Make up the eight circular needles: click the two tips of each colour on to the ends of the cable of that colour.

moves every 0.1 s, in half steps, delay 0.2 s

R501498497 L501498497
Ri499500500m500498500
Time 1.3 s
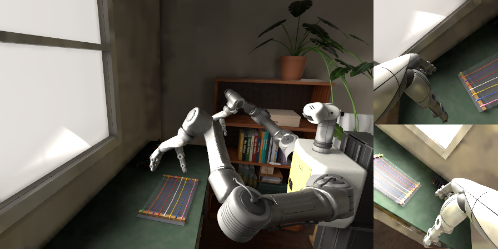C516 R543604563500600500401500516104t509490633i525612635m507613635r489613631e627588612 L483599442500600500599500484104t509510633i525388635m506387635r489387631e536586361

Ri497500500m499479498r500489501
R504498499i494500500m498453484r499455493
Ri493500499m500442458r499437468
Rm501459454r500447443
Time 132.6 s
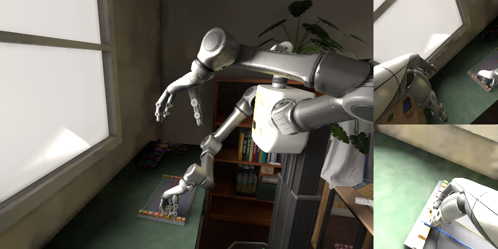C516 R480672461495595471401499516000t518543622i520559623m507547575r489543567e537621556 L495540408500600500593500464104t509510633i525388635m506387635r489387631e592509353

Rt500502500i499498500m500500503r500500503
R503502503t500504499i499497499m500501500r500501500
R503496503t500504499i500497499m500500497r500500497
R503486503t500504499i501496499m500500497r500500497
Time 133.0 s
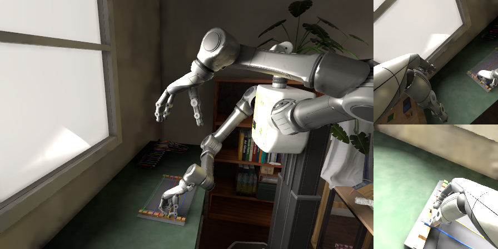C516 R480672461495595471401499516000t518543621i520559623m507547579r489543570e537621556 L495540408500600500593500464104t509510633i525388635m506387635r489387631e592509353

R502474501t500505498i501495498m500500497r500500497
R502470501t500506498i501494498m500500497r500500497
R502480501t500504499i500497499m500500497r500500497
Rt500504499m500500497r500501497
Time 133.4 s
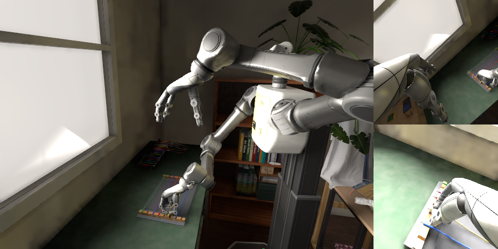C516 R480669461495595471401499516000t518543622i520559623m507547575r489544567e536621556 L495540408500600500593500464104t509510633i525388635m506387635r489387631e592509353

Rt500504498
Rt500504498m500501498
R501494504
R494480518e487490513
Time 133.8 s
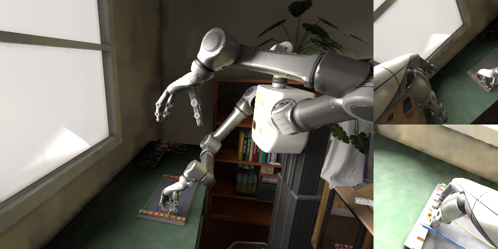C516 R480667461495596471401499516000t518543622i519559623m507547571r489545563e536620556 L495540408500600500593500464104t509510633i525388635m506387635r489387631e592509353

R487464534e481484531
R476448557e479482550
R468438575498500500500e480478566
R462440593t500504498i501496498r500501500e482474580
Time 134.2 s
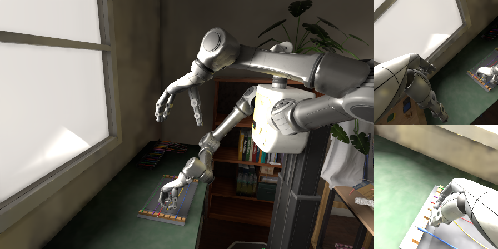C516 R479663464494595471401499516000t518543622i519559623m507548570r489545563e534619560 L495540408500600500593500464104t509510633i525388635m506387635r489387631e592509353

R458446604499500502500t500505498m500500499r500501499e486472589
R455452609499500504500t500506498i501495497r500501498e493470592
R454458611499500504500t500507497i501494496m500500498r500501498e499466593
R457466615t500506497i501495497e505464591
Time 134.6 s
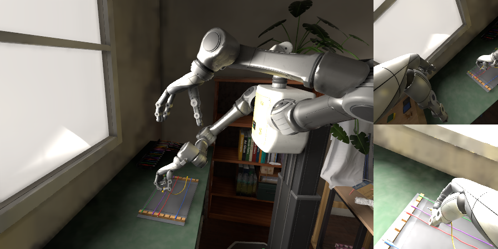C516 R470651483494595470401499516000t518543622i520559623m507548570r489545563e530614578 L495540408500600500593500464104t509510633i525388635m506387635r489387631e592510353

R461468618500500502500t499503499i500497499e511462592
R468462618501500504500t499503499m500500501r500500501e517460591
R476460618499500504500t499503499e525458591
R485472622500500502500t499503498m500500502r500499501e535460588
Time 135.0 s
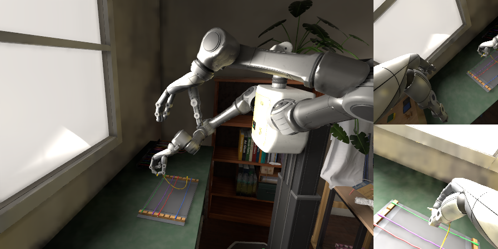C516 R460643508491595469401496516000t518543622i519559623m507548568r489546561e532606599 L495540408500600500593500464104t509510633i525388635m506387635r489387631e592509353

R490490627502504501500t499504498r500499501e542464583
R494508625502522500500t499504498i501496498e545482563
R496522624500538498500t499504499i501497499e547502543
R499528621500546498500t499505498i501496498e546510530
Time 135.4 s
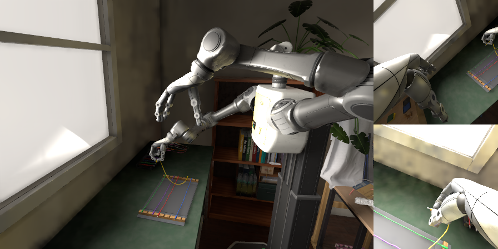C516 R456637535489595470402494517000t518543622i519559623m507548570r489546562e539597618 L495540408500600500593500464104t509510633i525388635m506387635r489387631e592509353

R504530622501550498500t500506498i501495498m500500499r500501499e543510525
R508530623501550498500t500506497i501494496m500500498e540510522
R514530622501550496500t499507497i501493496r500501498e539510520
R520526623501550496500t499508497i501492496e537506518
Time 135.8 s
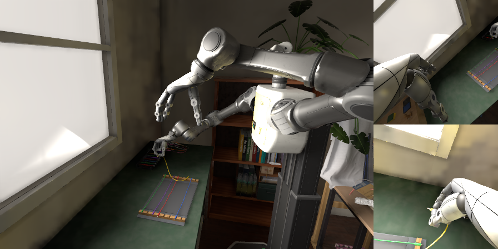C516 R455643562482595474412496547000t518543622i520559623m507548570r489546562e550598627 L495540408500600500593500464104t509510633i525388635m506387635r489387631e592509353

R524524622501550498500t499509497i501492496e537504518
R526524621501550498500t500509496e535504517
R528524621501550498500t500509496e532504513
R530522620501550498500t500509496e527504510
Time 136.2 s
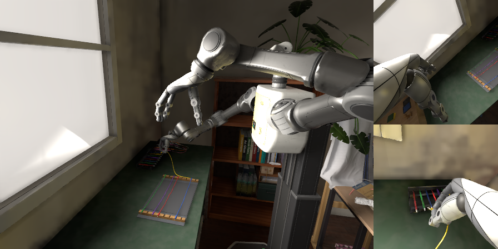C516 R458649589476595482435498576000t518543622i519559623m507548568r489547560e559599632 L495540408500600500593500464104t509510633i525388635m506387635r489387631e592509353

R532522620501550496500t500509496e523502509
R532524620501550496500t499509496e518502506
R531528618501550496500t499509496e513504501
R527530617500550498500t499509496e505506497
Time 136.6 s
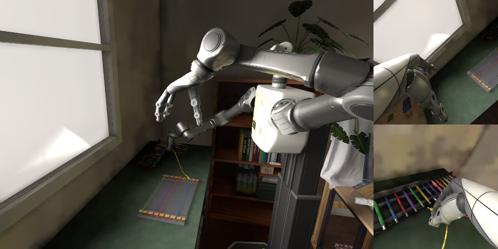C516 R464653616473596491467499594000t518543622i519559623m507548568r489547560e566599636 L495540408500600500593500464104t509510633i525388635m506387635r489387631e592509353

R525536617500550498500t499509496e496510493
R519544617501546498500t499509496e484512485
R509550609502540500500t499509496e473514480
R497544583502524500500t499509496
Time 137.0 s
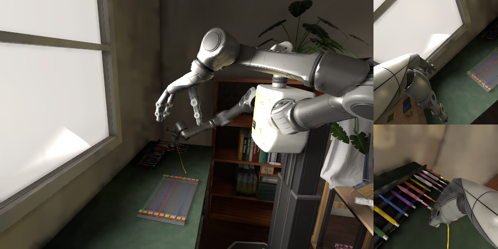C516 R470660643473596500503501600000t518543622i519559623m507548568r489547560e569599636 L495540408500600500593500464104t509510633i525388635m506387635r489387631e592509353

R488536554t499509496
R486520528t499509496
R490510510t499509496i502491495
Rt499507497i502493496
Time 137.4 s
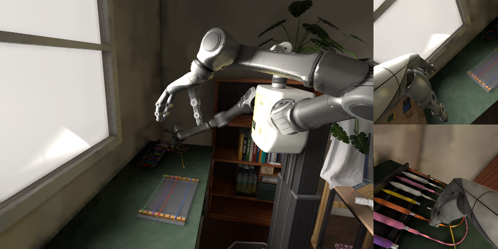C516 R469670662475597505522501598000t518543622i519559623m507548568r489547560e564601633 L495540408500600499593500464104t509510633i525388635m506387635r489387631e592509353

Rt498504498i501496498m500501499
Rt498503498i500497498m500500501r500500501
Rt498503498
Rt498503498r500499502
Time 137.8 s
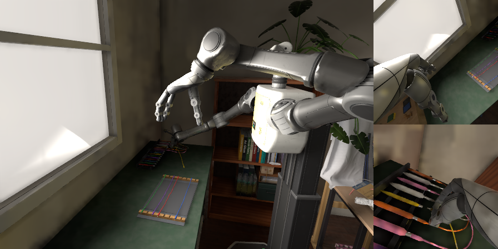C516 R468671664475597505522500598000t518543622i520559623m507549568r489547560e562601631 L495540408500600500593500464104t509510633i525388635m506387635r489387631e592509353

Rt498504499m500500501
Rt498504499m500500501
Rt498504499
R496498499500498500500t498503499
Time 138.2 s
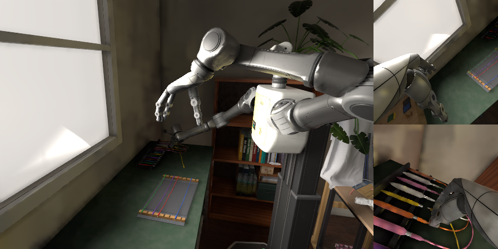C516 R468671664475597506522500598000t518543622i519559623m507548569r489546562e562601631 L495540408500600499593500464104t509510633i525388635m506387635r489387631e592509353

R489500498500494500500t498503499
R492500500t498503499
R494498499t498504499
Rt498504499
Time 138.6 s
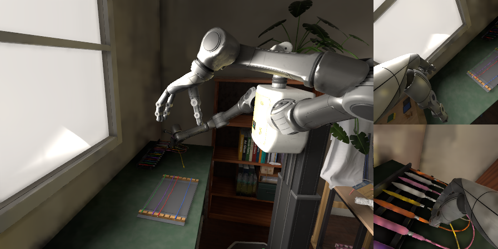C516 R467671664475597505520500598000t518543622i519559623m507548570r489546562e561601631 L495540408500600499593500464104t509510633i525388635m506387635r489387631e592509353

Rt498504498
Rt498503498
Rt498503498
Rt498504499
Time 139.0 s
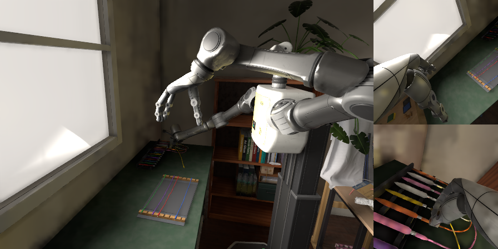C516 R466672664475597505519500598000t518543622i519559623m507548570r489546562e560601631 L495540408500600500593500464104t509510633i525388635m506387635r489387631e592509353

Rt498504499
Rt498504499
R500498502t498503498
R497496503t498503498
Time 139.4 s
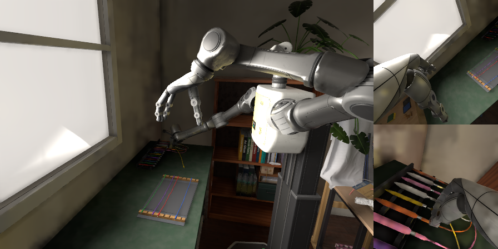C516 R466672664475597505519500598000t518543622i519559623m507548570r489546562e560601631 L495540408500600499593500464104t509510633i525388635m506387635r489387631e592509353

R494496501t498503498
R494498501t498504499
Rt498504499
R500498500t498504499
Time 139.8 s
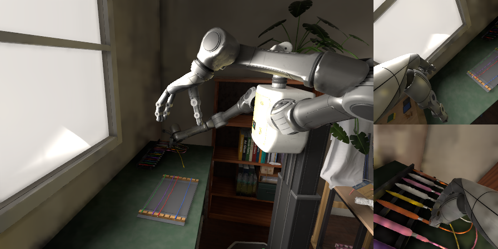C516 R465671664475597505519500598000t518543622i519559623m507548570r489546562e559601630 L495540408500600499593500464104t509510633i525388635m506387635r489387631e592509353

Rt498505498i501495498
Rt498506497m500500499r500501499
Rt499509496i502492496
R500498500t500517492i503484491m500500501
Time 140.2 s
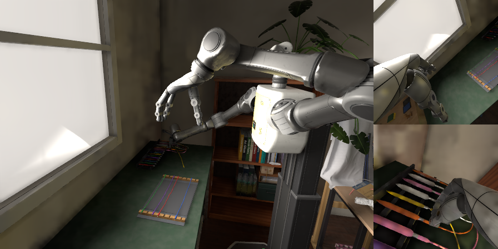C516 R464671664475597505519500598000t518543622i519559623m507548570r489546562e559601630 L495540408500600500593500464104t509510633i525388635m506387635r489387631e592509353

R498498500t501527485i505476483m500500501r500499500
R496498499t502529483i505474480m500500499
R494498499t502530483i505473480r500500499
R492498502t502529483i506473480
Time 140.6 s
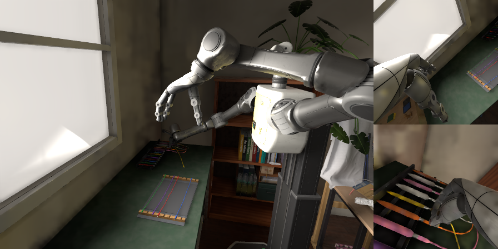C516 R464671664475597505519500598000t518543622i520559623m507548570r489546561e558601630 L495540408500600500593500464104t509510633i525388635m506387635r489387631e592509353

R490498502t502529483
R486498501t502530483m500501499
R484498502t502530483
R484500502t502530483
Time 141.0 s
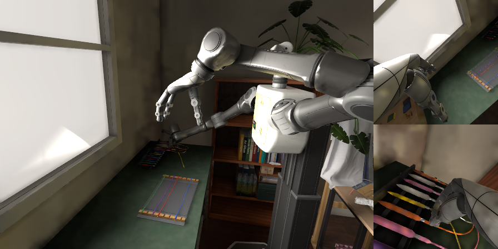C516 R463671664475597505519500598000t518543622i520558623m507548568r489546561e557601629 L495540408500600500593500464104t509510633i525388635m506387635r489387631e592509353

R486500501t502530482
Rt502529483
Rt504529483
R487498499t504529483
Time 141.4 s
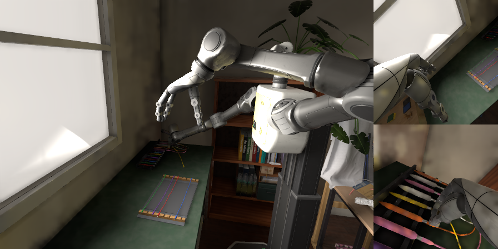C516 R462671665475597505519500598000t519544622i519558623m507549567r489546560e556601628 L495540408500600500593500464104t509510633i525388635m506387635r489387631e592510353

Rt504529483
Rt504529483
R498496499t504529483
R505496497t503524487i505478485
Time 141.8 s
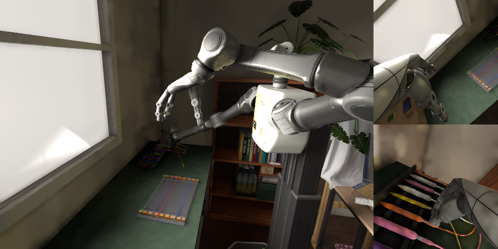C516 R462671665475597505519500598000t519544622i519558623m507549567r489546560e555601628 L495540408500600500593500464104t509510633i525388635m506387635r489387631e591510353

R507500496t501510496i502491495
Rt500499500i500501500
R506496499
Rt500499500
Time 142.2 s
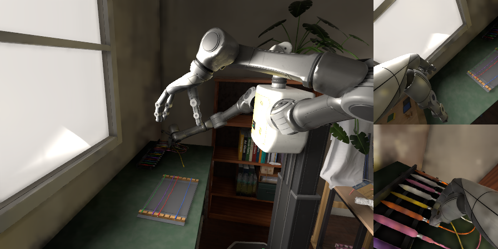C516 R462672664475597505519500598000t519544622i520558623m507549567r489546560e557602629 L495540408500600500593500464104t509510633i525388635m506387635r489387631e592510353

Rt500499500i500501500
Rt500497500i500503500
Rt499494500i499505500m500499503r500499503
Ri499505500m500499506r500499506
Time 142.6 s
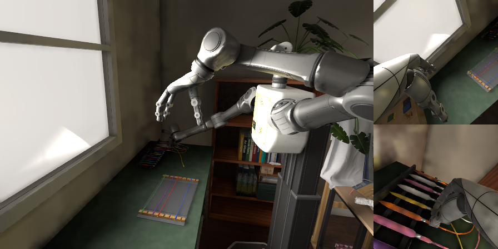C516 R463671664475597505519500598000t518542622i519560623m507549567r489546560e558601629 L495540408500600499593500464104t509510633i525388635m506387635r489387631e592509353

Rm500499506r500499506
R502496500m499500507r500499506
R502488500m499500503r500498505
R502478500m500500502
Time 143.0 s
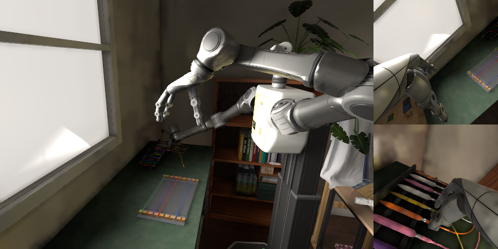C516 R463671664475597505519500598004t517537622i519565623m507548573r489545566e558601629 L495540408500600500593500464104t509510633i525388635m506387635r489387631e592509353

R507474496m500500502e505486513
R515474493500498500500r500500501
R522474481500482500500m500500502
R528474469500462502500m500500502
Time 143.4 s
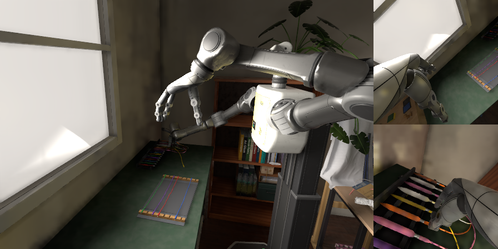C516 R464667664474597505519500598004t517536622i519565623m507547577r489543571e559600631 L495540408500600500593500464104t509510633i525388635m506387635r489387631e592509353

R531476458500450502500m500500502
R534482451499444502500m500500502e570466545
R531486448499440502500e563460543
R529490446499440502500e558460536
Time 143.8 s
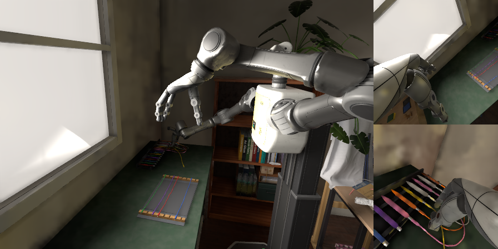C516 R469662656473596498490499599004t517536622i519566623m507547579r489543571e571596639 L495540408500600500593500464104t509510633i525388635m506387635r489387631e592509353

R528492444498440500500
R526494445496440501500
R526496443497440503500
R525498441497438503500
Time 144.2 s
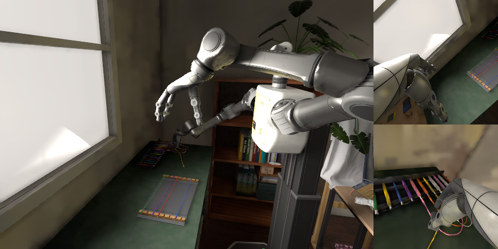C516 R475660643476596486448499585004t517536622i519565623m507547580r489543571e583587647 L495540408500600500593500464104t509510633i525388635m506387635r489387631e592510353

R525498441496438501500
R524500443496440501500e504456516
R521500442496440501500e489454513
R521502442496440501500e482456510
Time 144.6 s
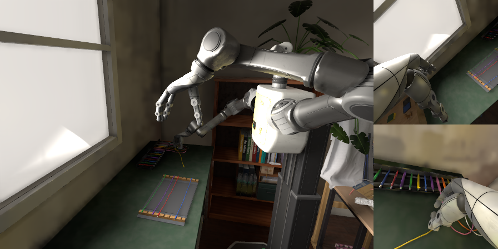C516 R481660630484596476416500554004t517536622i519565623m507547580r489543571e590580651 L495540408500600499593500464104t509510633i525388635m506387635r489387631e592510353

R521504442496440501500e467454508
R521506442496440501500
R521506442498440500500
R521508442498442500500
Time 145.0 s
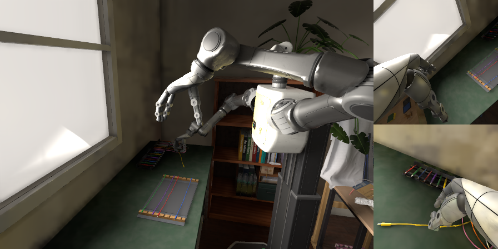C516 R486661617496595470401500512004t517536622i519565623m507547580r489543571e586570654 L495540408500600499593500464104t509510633i525388635m506387635r489387631e592509353

R520510446498454499500
R520510454498466499500
R518510461498482500500
R514508472500494500500
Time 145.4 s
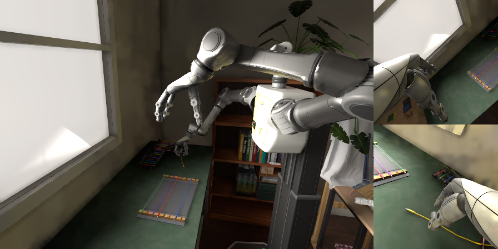C516 R490664605508595469403500474004t517536622i519565623m507547580r489543571e573560653 L495540408500600499593500464104t509510633i525388635m506387635r489387631e592509353

R511506485
R505502495
R501500498
hold
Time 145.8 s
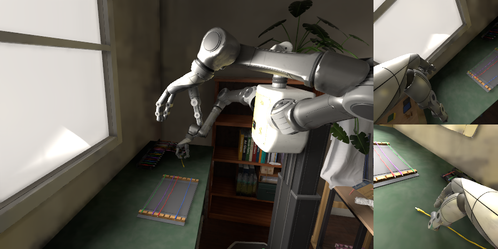C516 R493666600510595470405500469004t517536622i519565623m507547580r489543571e571561652 L495540408500600499593500464104t509510633i525388635m506387635r489387631e592509353

hold
hold
hold
R501498498
hold
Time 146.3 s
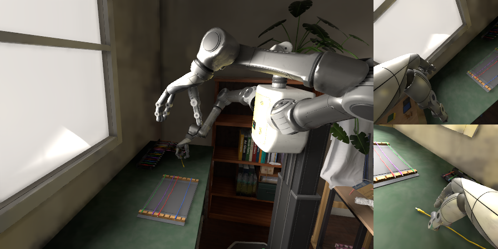C516 R493666600510595470405500469004t517536622i519566623m507547580r489543571e571561652 L495540408500600500593500464104t509510633i525388635m506387635r489387631e592509353

hold
hold
R505512485500504500500
R506524472500508500500
